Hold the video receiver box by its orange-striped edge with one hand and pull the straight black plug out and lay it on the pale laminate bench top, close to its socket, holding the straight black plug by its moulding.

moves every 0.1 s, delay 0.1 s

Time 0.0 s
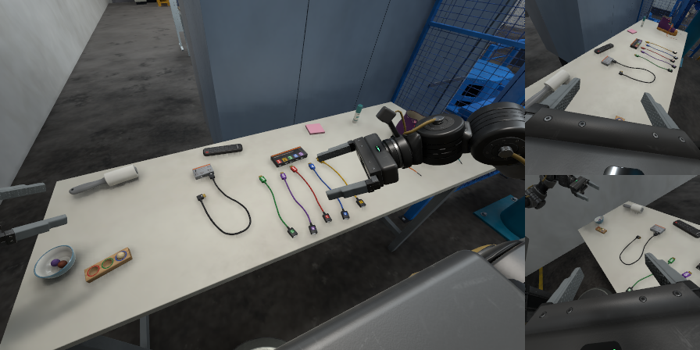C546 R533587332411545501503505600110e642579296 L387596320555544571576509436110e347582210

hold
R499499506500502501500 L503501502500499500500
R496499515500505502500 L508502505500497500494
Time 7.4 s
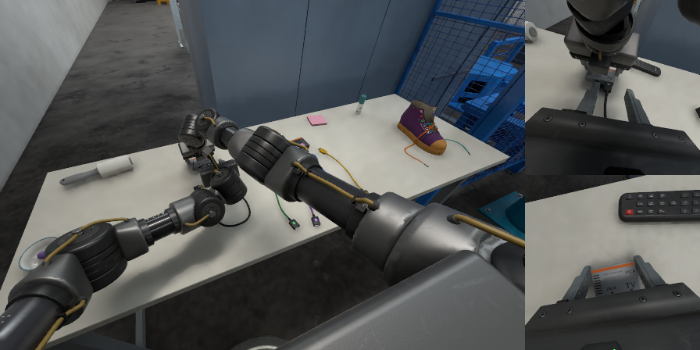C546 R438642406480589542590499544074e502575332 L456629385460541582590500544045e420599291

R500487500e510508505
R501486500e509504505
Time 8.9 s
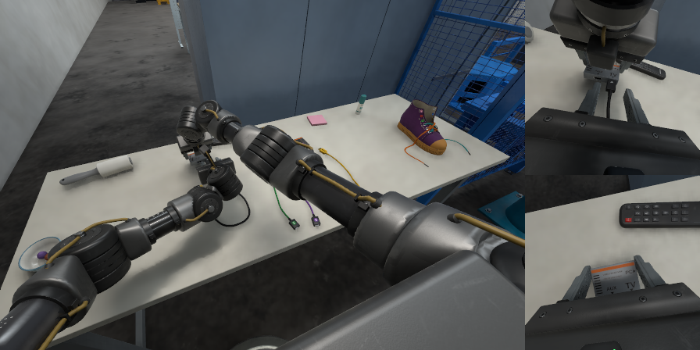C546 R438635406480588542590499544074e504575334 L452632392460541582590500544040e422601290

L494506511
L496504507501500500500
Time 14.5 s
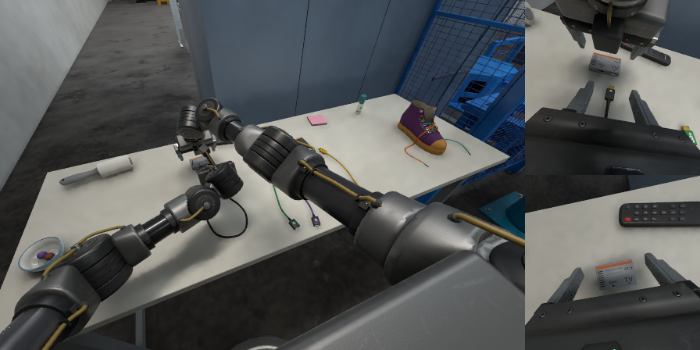C546 R438631405480588542590499544109e507576335 L457629381463554575590500544063e420604288

R503469493 L511470478
R503470493 L511473478500499500514
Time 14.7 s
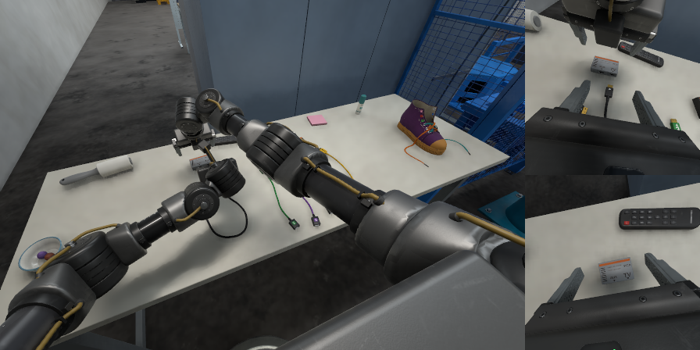C546 R439625403480588542590499544109e508575337 L459623377463554576590500544076e418603288

R503475494 L509479481
R502483495 L506485486
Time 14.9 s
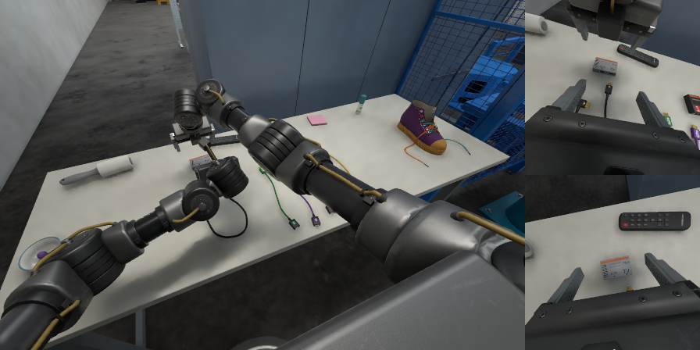C546 R439620402480588542590499544109e508574337 L461619374463554575590500544091e418602289

R501492497 L503493492
R500497499500500500500
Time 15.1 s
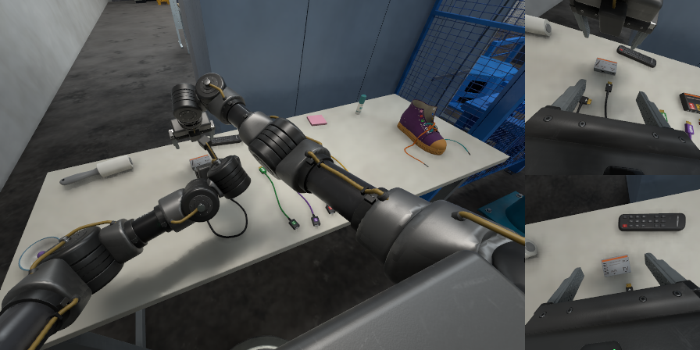C546 R440617402480588542590499544109e509573337 L462616371463554575590500545091e417601289

hold
hold
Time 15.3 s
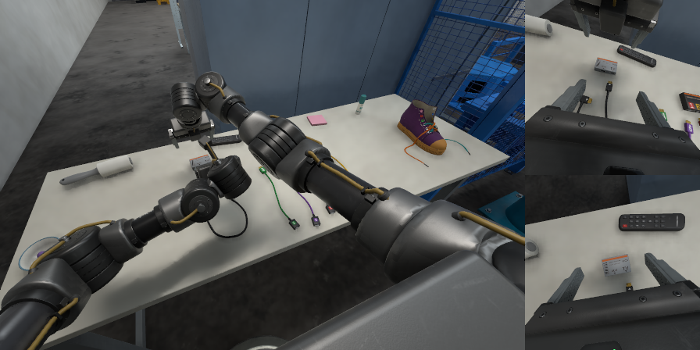C546 R440617401480588542590499544109e509573337 L462616371462554575589500545091e418601289

hold
hold
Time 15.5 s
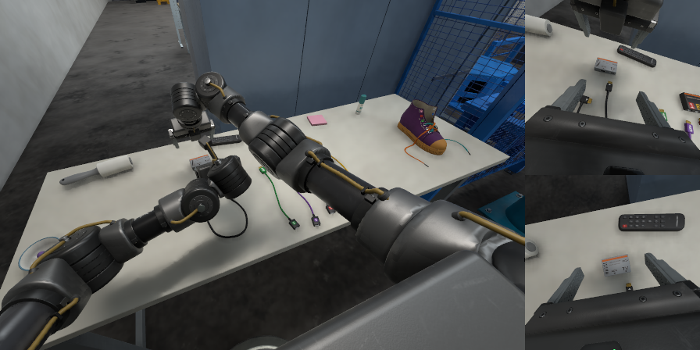C546 R440617401480588542590499544109e509573337 L462616371462554575589500545091e418601289

hold
hold
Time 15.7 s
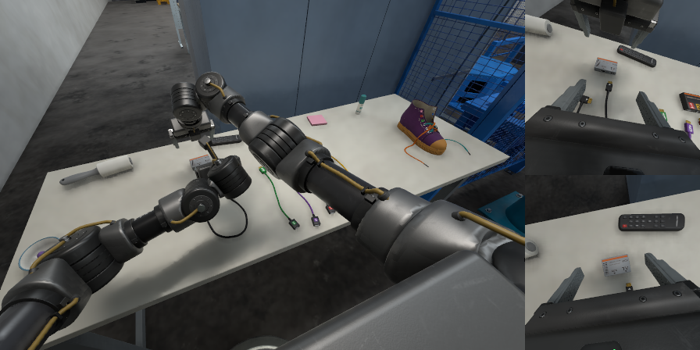C546 R440617401480588542590499544109e509573337 L462616371462554575589500545091e418601289

hold
hold
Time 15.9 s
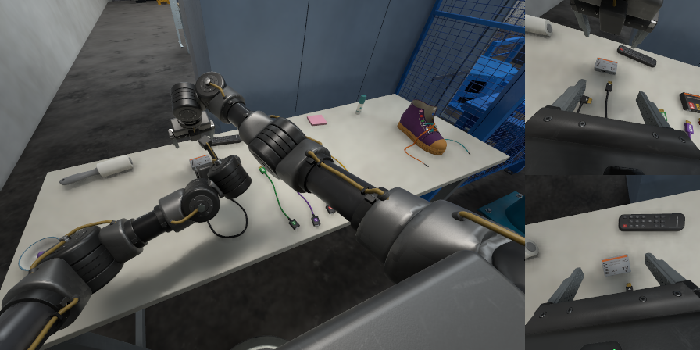C546 R440617401480588542590499544109e509573337 L462616371462554575589500545091e418601289

done
